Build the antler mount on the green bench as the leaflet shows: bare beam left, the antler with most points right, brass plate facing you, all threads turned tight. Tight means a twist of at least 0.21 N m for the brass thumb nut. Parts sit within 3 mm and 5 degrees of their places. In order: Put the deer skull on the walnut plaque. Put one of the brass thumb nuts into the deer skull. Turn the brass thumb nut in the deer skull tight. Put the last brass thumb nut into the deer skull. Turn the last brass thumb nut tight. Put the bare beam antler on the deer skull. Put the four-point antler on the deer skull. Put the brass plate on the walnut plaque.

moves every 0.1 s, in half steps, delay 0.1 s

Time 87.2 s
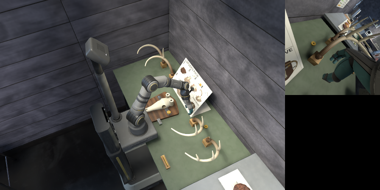C552 R565827458494600507534508406045t513510604i520568605m505568605e495736452

R634468423493498494500
R632480421491498494500
R626504419492498492500
R615528423492498492500
R582532442493498492500
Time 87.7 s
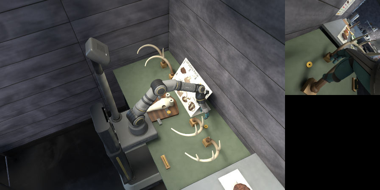C552 R590823444496600502535503406045t513510604i520568605m505568605e508744450

hold
hold
hold
R502500498
hold
hold
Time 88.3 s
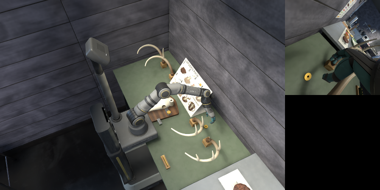C552 R598827438499600500535500407045t513510604i520568605m505568605e515751449

R500502500
R500518500498500500500e507506495
R502556502e521522490
R501604506496498499500e534540483
R497638514500496500500e546556477
R494638519502496498500e542556475
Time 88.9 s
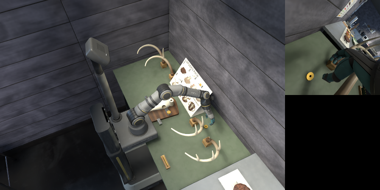C552 R598836438499600498536498407045t513510604i520568605m505568605e517754448

R492604517e529542478
R495558511505498497500
R497524505
hold
hold
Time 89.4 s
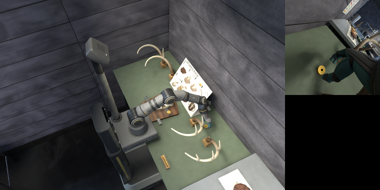C552 R597852441500600500537500407045t513510604i520568605m505568605e523761445

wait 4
R498500500
hold
hold
hold
R504520501
R508540502
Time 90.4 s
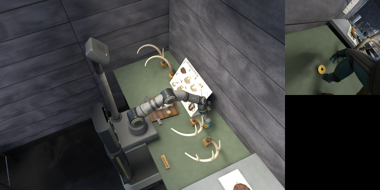C552 R597852441500600500537500407045t513510604i520568605m505568605e523761445

R508552502
R506550501
R502542498
R500536498500500500500
R500524498
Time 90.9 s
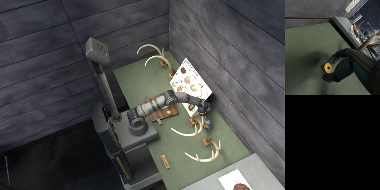C552 R598861441500600500537500407045t513510604i520568605m505568605e525767446

R500514500
hold
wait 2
Rt500503500i500497500m500498500
Rt500506500i500495500m500496500
Rm500496500
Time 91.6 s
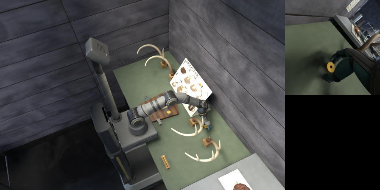C552 R598863441500600500537500407045t513511604i520568605m505568605e525770446

Rt500505500i500495500m500496500
Rt500504500i500496500m500496500
Rt500504500i500496500m500496500
Ri500496500m500496500
Rt500504500i500496500m500496500
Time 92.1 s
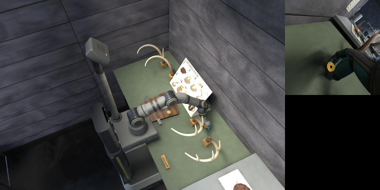C552 R598863441500600500537500407031t513518604i520561605m505562605e525770446

Ri500496500m500496500
Rt500504500i500496500m500496500
Rt499500500i500501500m500501500
Rt500506499i499499500m500499500
Rt501512497i499496499m500496498
Rt502517495i499492498m500493497
